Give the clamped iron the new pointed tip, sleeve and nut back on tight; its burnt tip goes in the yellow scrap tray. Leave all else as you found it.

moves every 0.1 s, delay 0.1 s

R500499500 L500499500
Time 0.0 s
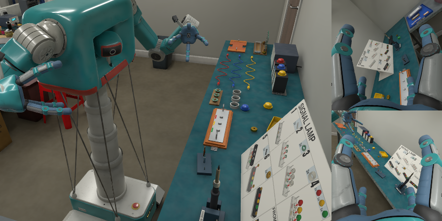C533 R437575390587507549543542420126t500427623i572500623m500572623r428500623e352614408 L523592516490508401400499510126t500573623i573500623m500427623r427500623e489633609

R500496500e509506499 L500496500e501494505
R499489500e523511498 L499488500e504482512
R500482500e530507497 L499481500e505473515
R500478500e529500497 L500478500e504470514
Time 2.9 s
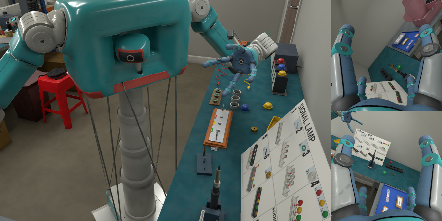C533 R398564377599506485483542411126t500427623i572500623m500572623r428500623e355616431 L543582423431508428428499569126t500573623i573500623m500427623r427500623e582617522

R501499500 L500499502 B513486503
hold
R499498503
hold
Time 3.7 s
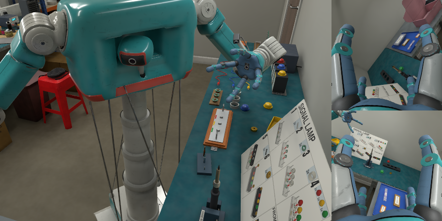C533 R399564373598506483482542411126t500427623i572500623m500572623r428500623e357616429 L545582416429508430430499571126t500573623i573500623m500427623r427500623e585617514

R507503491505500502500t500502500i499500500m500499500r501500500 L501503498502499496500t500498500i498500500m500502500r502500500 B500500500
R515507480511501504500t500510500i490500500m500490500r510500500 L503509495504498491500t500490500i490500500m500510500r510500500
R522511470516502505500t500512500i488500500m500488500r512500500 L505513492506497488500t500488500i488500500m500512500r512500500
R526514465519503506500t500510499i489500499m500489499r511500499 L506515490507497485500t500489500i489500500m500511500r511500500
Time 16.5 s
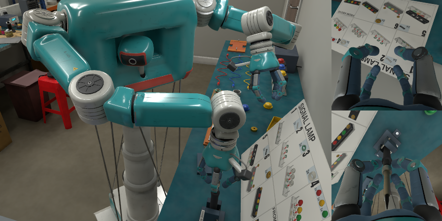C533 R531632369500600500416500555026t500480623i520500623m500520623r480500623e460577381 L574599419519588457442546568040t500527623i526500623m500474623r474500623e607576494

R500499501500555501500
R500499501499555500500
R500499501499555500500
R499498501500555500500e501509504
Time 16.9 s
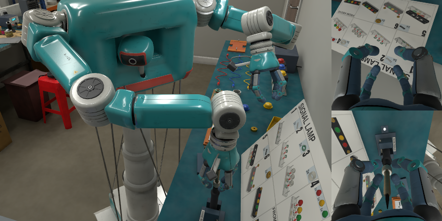C533 R532632369500600500474500596026t500480623i520500623m500520623r480500623e460578382 L574599419519588457442546568040t500527623i526500623m500474623r474500623e607576494

R499498501500555500500
R500499500500555500500
R500499500500555501500
R499498501500555501500
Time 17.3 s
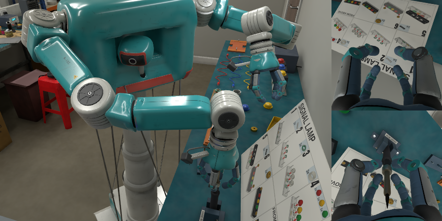C533 R532632369500600500562500579026t500480623i520500623m500520623r480500623e461582384 L574599419519588457442546568040t500527623i526500623m500474623r474500623e607576494

R500498501499552500500
R499499500499532500500
R499499501500511500500
hold
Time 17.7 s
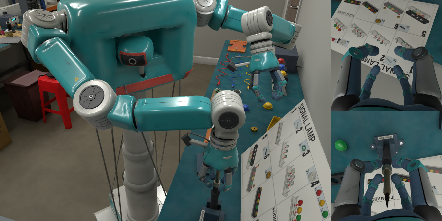C533 R532632369500600500595500532026t500480623i520500623m500520623r480500623e461583384 L574599419519588457442546568040t500527623i526500623m500474623r474500623e607576494

hold
Rt500503500i496500500m500496500r504500500
Rt500504500
R500498501500499500500i495500500m500495500r504500500
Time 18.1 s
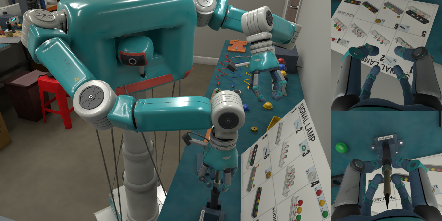C533 R531632369500600500595500530025t500481623i520500623m500520623r481500623e461583384 L574599419519588457442546568040t500527623i526500623m500474623r474500623e607576494

R500498501500498500500t500504500i495500500m500495500r505500500
R500499501500494500500t500504500i495500500m500495500r505500500
R500499500500487500500t500504500i495500500m500495500r505500500
R499498500500470500500t500499500i499500500m500499500r501500500
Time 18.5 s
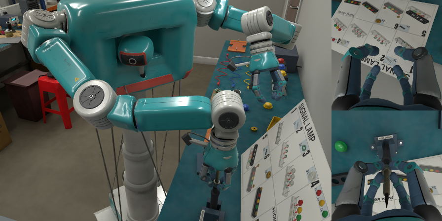C533 R532632369500600500593500537015t500485623i515500624m500514623r486500623e461583384 L574599419519588457442546568040t500527623i526500623m500474623r474500623e607576494

R499499501500454499500t500506497i490500495m500491495r509500495
R499499501500447499500t500511493i482500489m500483489r517500490
R500498500500446500500t500515491i477500485m500478485r522500485
R500498500500445500500t500514492i478500486m500479486r521500486
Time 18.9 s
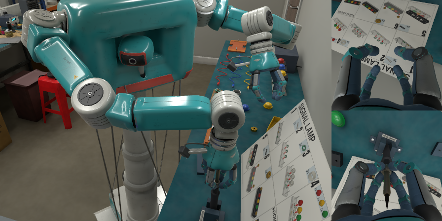C533 R532632369500600500558500582012t500487622i513500623m500512623r487500623e460581383 L574599419519588457442546568040t500527623i526500623m500474623r474500623e607576494

R499498500500445500500t500513493m500479487r520500487e499497498
R499497500500445499500r520500488
R500497500500445500500
R500498500500444500500
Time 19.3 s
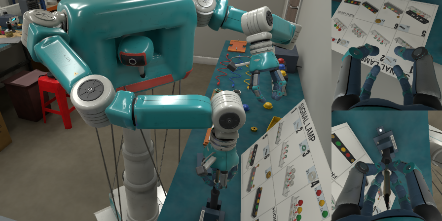C533 R532632369500600500479500598011t500487622i513500623m500512622r488500622e460579382 L574599419519588457442546568040t500527623i526500623m500474623r474500623e607577494

R500498501500445499500
R500498500500445499500
R500498500500445500500
R500498501500445500500
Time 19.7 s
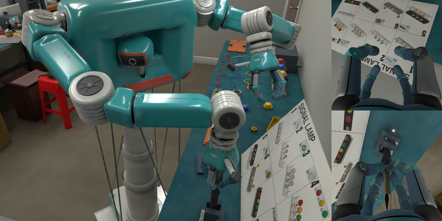C533 R532632369500600500414500550011t500487622i513500623m500512622r488500622e460576381 L574599419519588457442546568040t500527623i526500623m500474623r474500623e607576494

R500498501501445500500e500500501
R500498501501445499500
R500498501500445499500
R500498501500444500500
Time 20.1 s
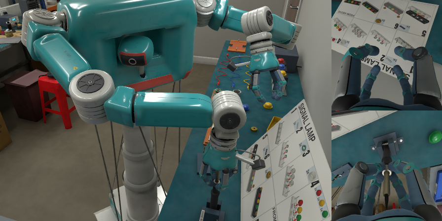C533 R531632369500600500408500461011t500487622i513500623m500512622r488500622e460575380 L574599419519588457442546568040t500527623i526500623m500474623r474500623e607576494

R500498501500444500500
R500498501501445500500
R500498501501445500500
R500498501500445499500
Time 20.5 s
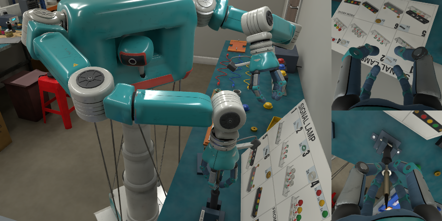C533 R531632369500600500458500409011t500487622i513500622m500512622r488500622e460573380 L574599419519588457442546568040t500527623i526500623m500474623r474500623e607576494

R500498501500445499500
R500498501500445500500
R500498501500445500500
R500498501501445500500
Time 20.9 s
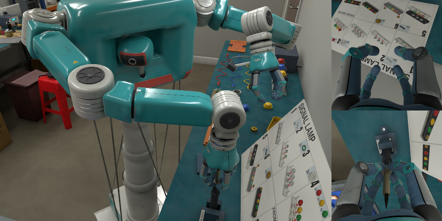C533 R532632369500600499547499412011t500487622i512500622m500512622r488500622e460571379 L574599419519588457442546568040t500527623i526500623m500474623r474500623e607576494

R499498501501448500500
R499498501500468500500
R499498501500488500500
R499498501500498500500
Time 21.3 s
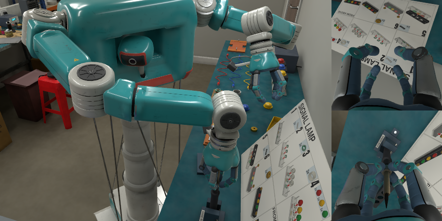C533 R532632369500600500588500453011t500487622i512500622m500512622r488500622e461570379 L574599419519588457442545568040t500527623i526500623m500474623r474500623e607576494

hold
Rt500510494i484500491m500484491r516500491
R499498501500501500500t500504498i494500497m500494497r506500497
R499498501500502500500t500499500i501500500m500501500r499500500
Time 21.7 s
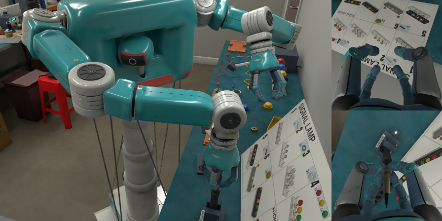C533 R532632369500600500589500454012t500487622i513500623m500512622r488500622e461570379 L574599419519588457442546568040t500527623i526500623m500474623r474500623e607576494

R499498501500505500500t500498500i502500500m500502500r498500500e500505501
R500499501500511500500t500497500i503500500m500503500r497500500e500506502
R500499501499529500500t500496500i503500500m500503500r497500500
R499498501499546500500t500497500i503500500m500503500r497500500
